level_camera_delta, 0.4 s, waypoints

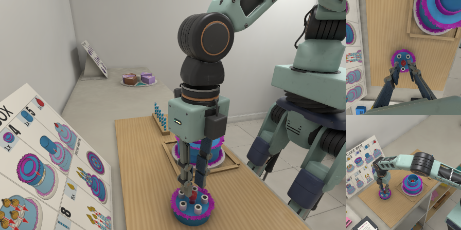R 48 294 324, 0 100 0, 79 0 61, 28. Base. Camera 383, 1 40 91, 100 -2 0

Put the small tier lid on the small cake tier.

R500520500500500500503
